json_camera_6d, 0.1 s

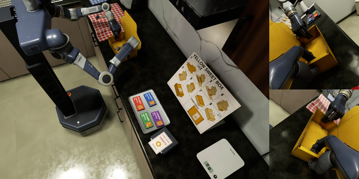R -62 -271 1382, 2 57 82, -37 -76 53, 23, tips 15 28 124, 24 66 126, 6 66 126, -10 40 65, -21 39 59. L -161 -441 1486, 7 64 76, -52 -63 58, 4, tips 14 -39 122, 23 -57 125, 6 -59 124, -10 -43 56, -22 -42 51. Base. Camera 1067, 0 -54 -84
{"right": {"position": [-0.062, -0.271, 1.382], "rotation": [-0.927, 0.318, -0.199, -0.375, -0.761, 0.529], "gripper": 0.023, "thumb": [0.015, 0.028, 0.124], "index": [0.024, 0.066, 0.126], "middle": [0.006, 0.066, 0.126], "ring": [-0.010, 0.040, 0.065], "little": [-0.021, 0.039, 0.059]}, "left": {"position": [-0.161, -0.441, 1.486], "rotation": [-0.853, 0.436, -0.286, -0.516, -0.630, 0.580], "gripper": 0.004, "thumb": [0.014, -0.039, 0.122], "index": [0.023, -0.057, 0.125], "middle": [0.006, -0.059, 0.124], "ring": [-0.010, -0.043, 0.056], "little": [-0.022, -0.042, 0.051]}, "base": [0.000, 0.000, 0.000]}

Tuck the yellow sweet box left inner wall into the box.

{"right": {"position": [-0.062, -0.269, 1.384], "rotation": [-0.927, 0.315, -0.204, -0.375, -0.760, 0.531], "gripper": 0.023, "thumb": [0.015, 0.028, 0.124], "index": [0.024, 0.066, 0.126], "middle": [0.006, 0.066, 0.126], "ring": [-0.010, 0.040, 0.067], "little": [-0.021, 0.039, 0.059]}, "left": {"position": [-0.161, -0.438, 1.488], "rotation": [-0.854, 0.437, -0.283, -0.520, -0.689, 0.505], "gripper": 0.001, "thumb": [0.016, -0.055, 0.116], "index": [0.021, -0.044, 0.119], "middle": [0.006, -0.051, 0.120], "ring": [-0.010, -0.043, 0.056], "little": [-0.022, -0.042, 0.051]}, "base": [0.000, 0.000, 0.000]}
